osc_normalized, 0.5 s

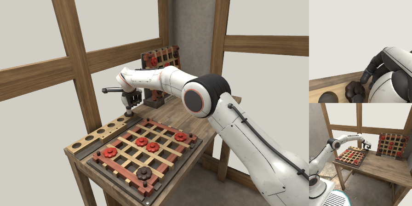R 837 -332 37, 5 -5 -100, 63 -78 6, 15, tips 24 40 155, 25 93 157, 9 62 105, -14 57 93, -30 55 84. Base. Camera 213 332 524, 50 -75 -44, -84 -53 -6

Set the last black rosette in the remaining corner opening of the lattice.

[-0.002, -0.005, -0.031, 0.000, 0.000, 0.000, 0.87, 0.000, 0.028, -0.003, 0.000, -0.035, 0.000, 0.000, 0.000, 0.000, 0.000, 0.000, 0.000, 0.000, 0.000, 0.000, 0.000, 0.000, 0.000]
